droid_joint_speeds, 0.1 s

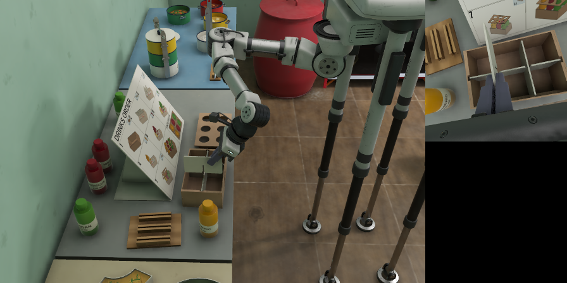R joints 20 95 -94 126 -120 98 115, 651 246 145, 57 -8 -82, -16 -99 -1, 2. Torso joints 635. Base. Camera 687 1226 1065, -3 -76 -65, -100 7 -3

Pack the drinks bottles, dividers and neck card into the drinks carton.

[-0.05, -0.04, -0.08, -0.07, -0.01, 0.01, 0.02, 1.00, 0.000, 0.000, 0.000, 0.00]
